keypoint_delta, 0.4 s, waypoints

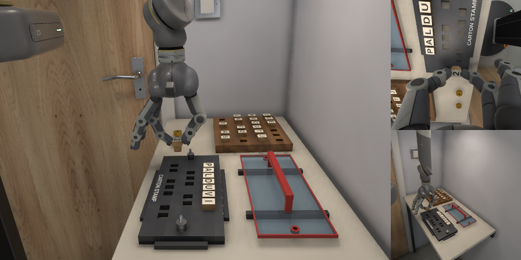R -54 264 645, 0 100 0, -100 0 4, 18, tips 0 -22 175, 30 95 176, 0 20 178, -30 95 177. Camera 354, -1 36 93, 100 4 0

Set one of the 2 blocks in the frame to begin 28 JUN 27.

R491525486484500499514500498t500514495i500500500m500478490r500500500
